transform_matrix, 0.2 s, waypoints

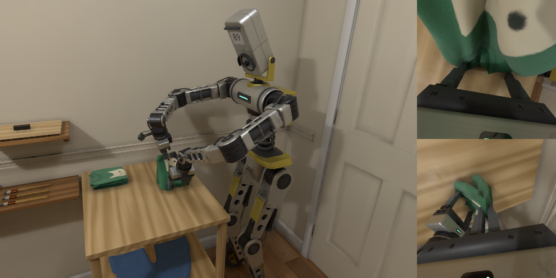R 460 -99 932, -21 -26 -94, 0 -97 26, 8. L 413 -41 799, 4 -43 -90, -100 -9 0, 84. Base. Camera 762 1076 1488, -38 -85 -36, -92 40 2
right matrix: 0.979 0.005 -0.205 0.460 -0.049 -0.965 -0.257 -0.099 -0.199 0.262 -0.944 0.932; gripper: 0.008
left matrix: 0.081 -0.996 0.042 0.413 -0.898 -0.091 -0.430 -0.041 0.432 -0.002 -0.902 0.799; gripper: 0.084
base: 0.000 0.000 0.000

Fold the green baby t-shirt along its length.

right matrix: 0.979 0.005 -0.206 0.460 -0.050 -0.965 -0.258 -0.099 -0.200 0.262 -0.944 0.932
left matrix: 0.082 -0.996 0.041 0.413 -0.898 -0.091 -0.430 -0.041 0.432 -0.002 -0.902 0.799
